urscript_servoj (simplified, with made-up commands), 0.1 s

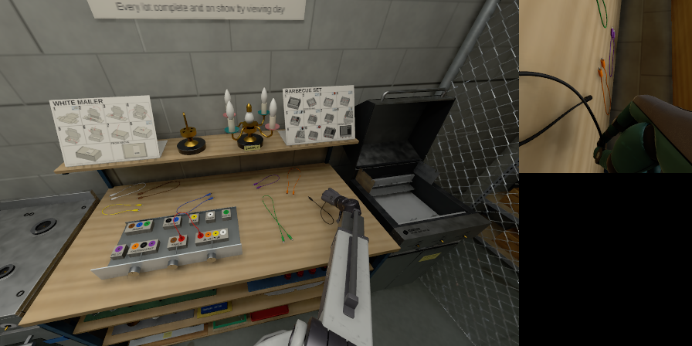R joints 41 77 108 61 -38 -134, 666 -408 66, 53 -55 -65, 77 63 9, 0, tips 16 43 122, 15 66 123, 7 36 80, -8 29 70, -17 31 62. Torso joints 692. Base. Camera 38 150 826, 77 -18 -61, -23 -97 0
servoj([0.7166, 1.3389, 0.108, 1.0725, -0.6555, -2.3370])
rq_move(255)
set_thumb([0.016, 0.043, 0.122])
set_index([0.015, 0.066, 0.123])
set_middle([0.007, 0.036, 0.080])
set_ring([-0.008, 0.029, 0.070])
set_little([-0.017, 0.031, 0.062])
set_torso([0.692])
set_base([0.000, 0.000, 0.0000])

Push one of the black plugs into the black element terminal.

servoj([0.7112, 1.4189, 0.114, 1.0083, -0.7296, -2.0409])
set_thumb([0.015, 0.050, 0.120])
set_index([0.016, 0.063, 0.122])
set_middle([0.007, 0.034, 0.078])
set_ring([-0.008, 0.029, 0.069])
set_little([-0.016, 0.031, 0.063])
